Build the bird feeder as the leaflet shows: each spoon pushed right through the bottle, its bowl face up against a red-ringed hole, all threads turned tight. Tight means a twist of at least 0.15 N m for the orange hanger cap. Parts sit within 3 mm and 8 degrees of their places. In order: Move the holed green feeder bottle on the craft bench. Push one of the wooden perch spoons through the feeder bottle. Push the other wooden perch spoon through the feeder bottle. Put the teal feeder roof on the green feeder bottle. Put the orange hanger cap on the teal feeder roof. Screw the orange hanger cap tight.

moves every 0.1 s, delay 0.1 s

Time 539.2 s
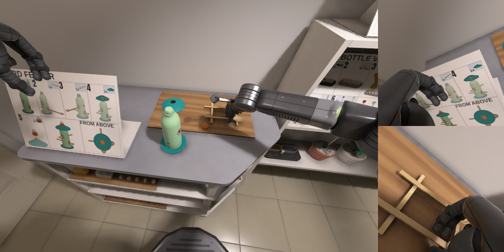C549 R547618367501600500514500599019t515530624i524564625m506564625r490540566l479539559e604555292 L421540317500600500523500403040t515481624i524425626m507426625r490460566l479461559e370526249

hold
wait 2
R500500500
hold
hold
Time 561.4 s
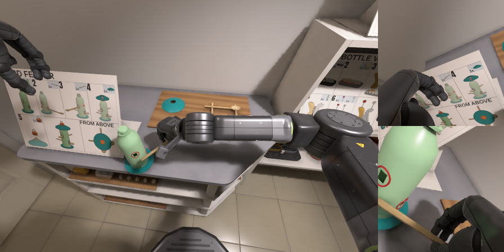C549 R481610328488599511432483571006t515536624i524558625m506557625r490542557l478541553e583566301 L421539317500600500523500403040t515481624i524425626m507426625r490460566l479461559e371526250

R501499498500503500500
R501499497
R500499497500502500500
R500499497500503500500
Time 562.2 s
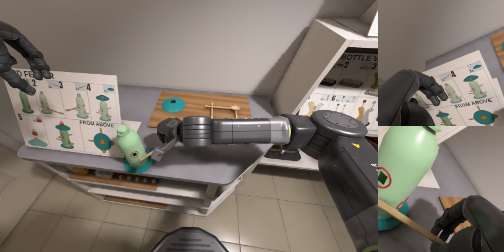C549 R481610327488599512437484576006t515536624i524558625m506557625r490542557l478541553e582567302 L421539317500600500523500403040t515481624i524425626m507426625r490460566l479461559e371526250

hold
R501499497501502500500
R501498498501503500500
R501499497500503500500
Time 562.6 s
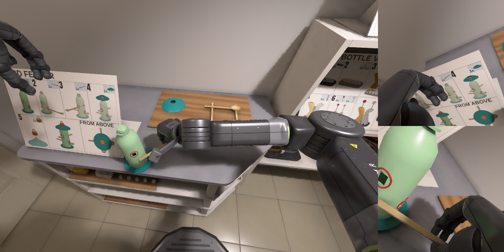C549 R481610326489599513439483578006t515536624i524558625m506557625r490542557l478541553e581567302 L421539317500600500523500403040t515481624i524425626m507426625r490460566l479461559e371526250

hold
R501499498500502500500
R501499498500503500500
R501499497500503500500
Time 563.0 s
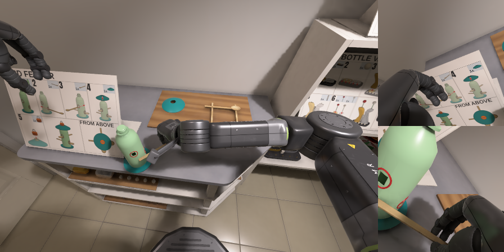C549 R481610326489599513442483580006t515536624i524558625m506557625r490542557l478541553e580568302 L421539317500600500523500403040t515481624i524425626m507426625r490460566l479461559e371526250

R501499497500503500500
hold
R500499497500502500500
R501499497500503500500
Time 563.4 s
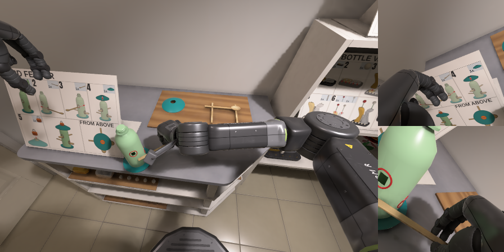C549 R481610325490599513445483582006t515536624i524558625m506557625r490542557l478541553e579568302 L421539317500600500523500403040t515481624i524425626m507426625r490460566l479461559e371526250

R501499497500503500500
R501499498500502500500
R501499498500502500500
R501499498500503500500
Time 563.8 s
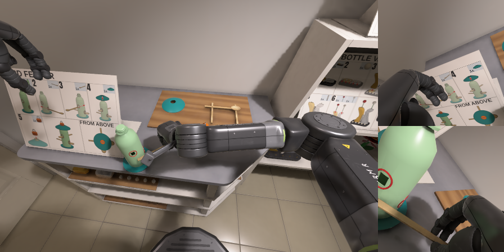C549 R481610325490599513448484584006t515536624i524558625m506557625r490542557l478541553e578569302 L421539317500600500523500403040t515481624i524425626m507426625r490460566l479461559e371526250

R501498497
R501499497500502500500
R501499497500503500500
hold
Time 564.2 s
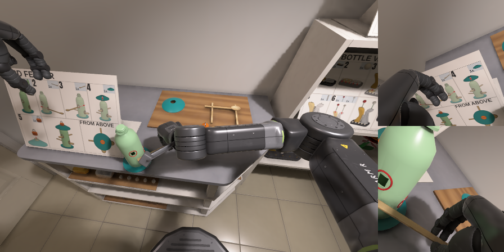C549 R481610324491599514451484586006t514536624i524558625m506557625r490542557l478541553e577569303 L421539317500600500523500403040t515481624i524425626m507426625r490460566l479461559e371526250

R500498498500502500500
R501498498500503500500e496497501
R501499497e496497501
R501499497501502500500
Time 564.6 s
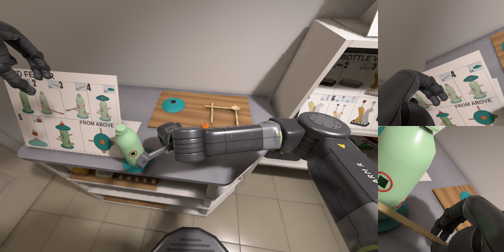C549 R481610323492599514454484587006t514536624i524557625m506558625r490542557l478541553e576569303 L421540317500600500523500403040t515481624i524425626m507426625r490460566l479461559e371526250

R501499497500503500500
R501499498500503500500
R501499498500503500500
hold
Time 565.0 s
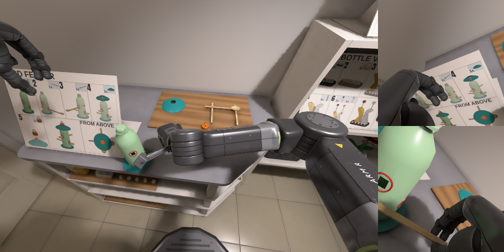C549 R481610323492599514457484589006t514536624i524557625m506558625r490542557l478541553e575569303 L421540317500600500523500403040t515481624i524425626m507426625r490460566l479461559e371526250

R500498497500502500500
R501499497500503500500
R501499497500503500500
R501499498500502500500
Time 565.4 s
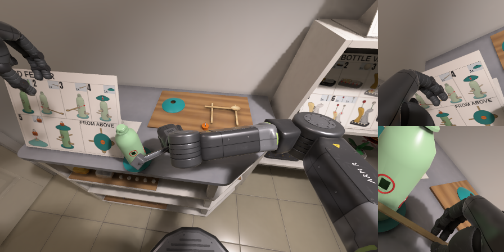C549 R481610322493599514460484590006t514536624i524557625m506558625r490542557l478541553e574570303 L421540317500600500523500403040t515481624i524425626m507426625r490460566l479461559e371526250

R501499498500502500500
R501499498500503500500
R501499497500503500500
hold
